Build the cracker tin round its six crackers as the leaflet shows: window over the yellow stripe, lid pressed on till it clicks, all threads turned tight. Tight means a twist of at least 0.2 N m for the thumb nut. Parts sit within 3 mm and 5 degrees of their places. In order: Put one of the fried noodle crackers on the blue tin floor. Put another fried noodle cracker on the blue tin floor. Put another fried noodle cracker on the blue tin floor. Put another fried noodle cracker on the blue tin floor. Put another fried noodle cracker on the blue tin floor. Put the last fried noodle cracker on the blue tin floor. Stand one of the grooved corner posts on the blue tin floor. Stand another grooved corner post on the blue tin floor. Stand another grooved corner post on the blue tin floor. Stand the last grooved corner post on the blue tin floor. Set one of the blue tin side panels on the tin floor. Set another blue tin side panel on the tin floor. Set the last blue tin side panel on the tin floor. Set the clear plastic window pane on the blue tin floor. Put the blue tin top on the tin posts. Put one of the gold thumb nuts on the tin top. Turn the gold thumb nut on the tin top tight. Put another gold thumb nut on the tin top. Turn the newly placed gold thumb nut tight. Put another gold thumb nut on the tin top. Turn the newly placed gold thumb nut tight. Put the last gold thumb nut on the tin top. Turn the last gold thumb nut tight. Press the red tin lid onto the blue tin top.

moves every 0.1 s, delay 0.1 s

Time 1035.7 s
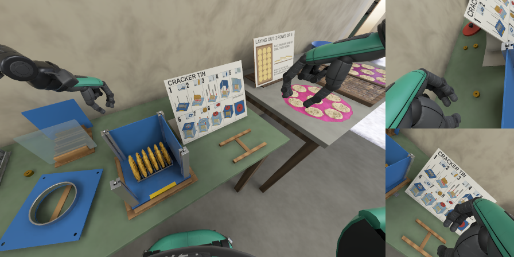C548 R563544319499600500443499582031t515524624i523570625m507570625r490540566l478539559e628532242 L420576348502600503473504404018t515470625i524436625m507437625r490460566l478461559e376536246 E493542

L435498518499477501500e499496498
L435499518499478500500e500495501
L435499518500478501500
L435499518500477501500
L435498518499477501500
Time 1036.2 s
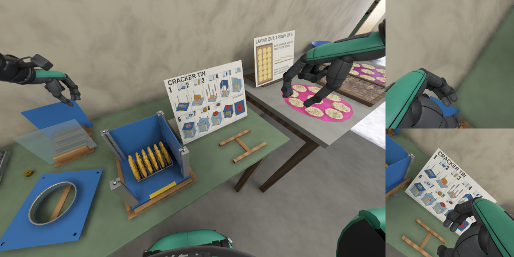C548 R563544319499600500443499582031t515524624i523570625m507570625r490540566l478539559e628532242 L384575358501600502516502401018t515470625i524436625m507437625r490460566l478461559e376534248 E493542

L435498518499477501500
L436501518499478501500
L440508518500479501500
L447516515500481501500
L466523510500488501500
